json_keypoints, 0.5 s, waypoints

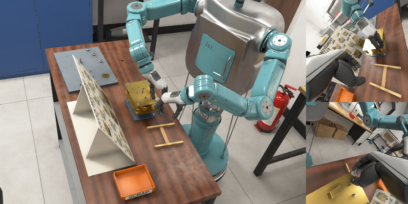R 483 -13 971, 0 5 -100, -14 99 5, 19, tips 12 30 124, 24 64 125, 7 64 125. L 560 123 1030, -1 0 -100, -42 91 0, 33, tips 16 -23 124, 21 -71 126, 4 -71 126. Base. Camera 1266 647 1892, -55 -48 -68, -73 67 12
{"right": {"points": [483.3, -19.0, 1090.4, 485.4, -31.7, 969.6, 480.2, 6.5, 971.6], "thumb": [11.9, 30.4, 124.0], "index": [24.2, 64.0, 125.4], "middle": [6.6, 64.1, 125.2]}, "left": {"points": [560.4, 122.7, 1150.2, 548.5, 146.9, 1030.3, 570.8, 98.4, 1030.2], "thumb": [15.6, -22.7, 124.4], "index": [20.9, -71.0, 125.7], "middle": [4.2, -71.1, 125.5]}, "base": [0.0, 0.0, 0.000]}

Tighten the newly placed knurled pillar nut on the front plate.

{"right": {"points": [483.4, -17.1, 1090.3, 484.4, -20.3, 969.9, 478.1, -1.3, 971.0], "thumb": [15.4, 38.3, 122.3], "index": [23.5, 57.2, 124.5], "middle": [6.6, 58.1, 123.6]}, "left": {"points": [559.2, 123.3, 1150.8, 547.4, 147.7, 1030.8, 569.8, 98.7, 1030.7], "thumb": [15.4, -21.9, 124.6], "index": [20.9, -71.1, 125.9], "middle": [4.2, -71.3, 125.6]}, "base": [0.1, 0.0, 0.000]}
